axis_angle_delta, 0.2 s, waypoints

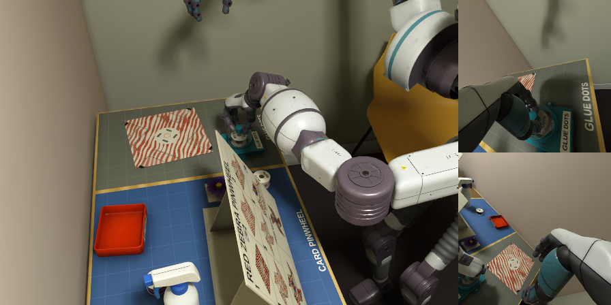R 517 -653 422, 0 0 -100, 100 0 0, 75, tips 21 8 153, 30 104 155, 6 102 154. L 511 -472 86, -1 1 -100, -35 94 1, 19, tips 22 -39 153, 29 -78 155, 6 -78 154. Base. Camera 1068 479 986, -35 -65 -68, -88 48 -1

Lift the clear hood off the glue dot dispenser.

right position: 0.0 0.0 0.0; gripper: 7.0; thumb: 0.0 0.4 0.0; index: 0.0 -0.3 0.0; middle: 0.0 -0.2 0.0
left position: 0.0 0.1 0.1; gripper: 1.6; thumb: 0.0 -0.4 0.0; index: 0.0 -0.2 0.0; middle: 0.0 0.0 0.0
